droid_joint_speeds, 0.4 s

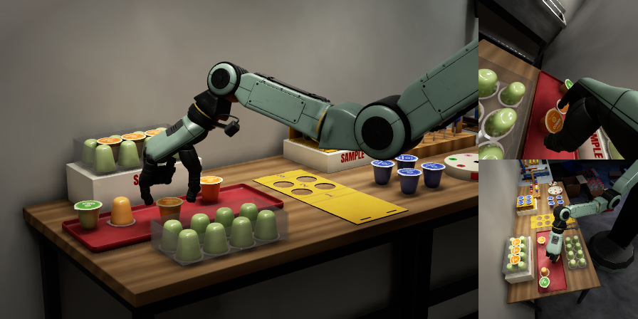R joints 8 44 59 21 -72 -50, 832 -30 69, 9 -12 -99, 79 61 0, 42, tips 20 14 149, 19 98 150, 8 52 89, -13 48 80. Torso joints 624. Camera 9 1258 588, 44 -85 -28, -89 -46 -1

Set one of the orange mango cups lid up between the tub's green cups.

[0.01, 0.00, -0.12, 0.02, 0.11, -0.06, 0.71, -0.001, 0.016, 0.000, -0.001, -0.018, 0.000, 0.000, 0.000, 0.000, 0.000, 0.000, 0.000, 0.000]
